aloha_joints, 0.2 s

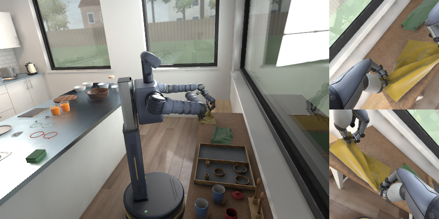R joints 73 -11 -90 80 43 -103 111, 472 149 44, -8 3 -100, 91 -40 -9, 0, tips 14 38 126, 24 50 126, 7 52 127, -10 43 56, -22 42 51. L joints 56 52 -55 83 82 -61 -22, 610 285 54, -2 1 -100, -73 69 2, 0, tips 16 -44 123, 23 -57 125, 6 -56 124, -10 -43 56, -22 -41 51. Torso joints 647. Base. Camera -25 -1355 768, 12 92 -37, 99 -15 -7
[0.983, 0.900, -0.964, 1.441, 1.431, -1.060, -0.391, 0.00, 0.016, -0.044, 0.123, 0.023, -0.057, 0.125, 0.006, -0.056, 0.124, -0.010, -0.043, 0.056, -0.022, -0.041, 0.051, 1.265, -0.199, -1.573, 1.397, 0.751, -1.803, 1.943, 0.00, 0.014, 0.038, 0.126, 0.024, 0.050, 0.126, 0.007, 0.052, 0.127, -0.010, 0.043, 0.056, -0.022, 0.042, 0.051, 0.647, 0.000, 0.000, 0.000]

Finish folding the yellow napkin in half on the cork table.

[0.992, 0.887, -0.977, 1.429, 1.395, -1.070, -0.348, 0.00, 0.017, -0.049, 0.121, 0.022, -0.053, 0.124, 0.006, -0.054, 0.123, -0.011, -0.043, 0.056, -0.021, -0.041, 0.052, 1.252, -0.157, -1.530, 1.361, 0.833, -1.722, 1.853, 0.00, 0.017, 0.056, 0.119, 0.022, 0.042, 0.123, 0.006, 0.042, 0.122, -0.011, 0.043, 0.056, -0.021, 0.041, 0.051, 0.647, 0.000, 0.000, 0.000]
